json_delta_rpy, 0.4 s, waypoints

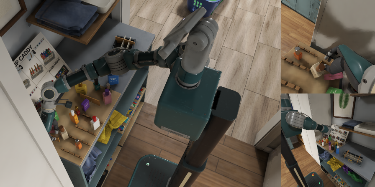R 543 165 71, -17 1 -98, 3 100 0, 16, tips 15 31 125, 24 63 125, 7 62 126, -10 41 66, -21 39 60. Base. Camera 42 571 1321, 15 -52 -84, -93 -36 6

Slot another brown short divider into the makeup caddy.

{"arm": {"position": {"x": -0.1, "y": 0.0, "z": -15.4}, "rotation": {"roll": 0.0, "pitch": -0.1, "yaw": 0.0}, "thumb": {"thumb_x": 0.0, "thumb_y": -0.2, "thumb_z": 0.2}, "index": {"index_x": 0.0, "index_y": 0.1, "index_z": 0.0}, "middle": {"middle_x": 0.0, "middle_y": -0.2, "middle_z": -0.1}, "ring": {"ring_x": -0.1, "ring_y": 0.7, "ring_z": -0.7}, "little": {"little_x": 0.2, "little_y": 0.0, "little_z": 0.0}}, "base": {"forward": 0.0, "left": 0.2, "turn_left": 0.0}}
